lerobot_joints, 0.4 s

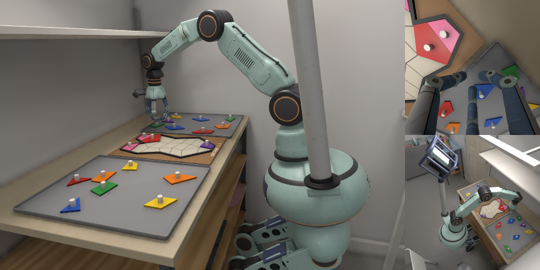R joints 19 31 75 5 62 56, 542 -184 79, 2 0 -100, 23 -97 0, 26, tips 0 -21 146, 18 11 147, -19 11 147. Torso joints 154. Base. Camera -13 917 404, 28 -90 -33, -96 -28 -4
{"j1.pos": 18.9, "j2.pos": 31.1, "j3.pos": 75.1, "j4.pos": 4.6, "j5.pos": 62.0, "j6.pos": 56.0, "grip.pos": 19, "thumb_x.pos": 0.0, "thumb_y.pos": -21.1, "thumb_z.pos": 146.4, "index_x.pos": 18.3, "index_y.pos": 10.7, "index_z.pos": 146.8, "middle_x.pos": -18.6, "middle_y.pos": 10.9, "middle_z.pos": 146.9, "t1.pos": 153.8, "forward.pos": 0.0, "left.pos": 0.0, "turn_left.pos": 0.0}

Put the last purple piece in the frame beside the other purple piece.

{"j1.pos": 27.1, "j2.pos": 40.2, "j3.pos": 60.8, "j4.pos": 5.9, "j5.pos": 65.5, "j6.pos": 20.0, "grip.pos": 19, "thumb_x.pos": 0.0, "thumb_y.pos": -21.6, "thumb_z.pos": 146.5, "index_x.pos": 18.1, "index_y.pos": 10.7, "index_z.pos": 146.8, "middle_x.pos": -18.4, "middle_y.pos": 10.6, "middle_z.pos": 147.0, "t1.pos": 153.8, "forward.pos": 0.1, "left.pos": -0.1, "turn_left.pos": 0.0}
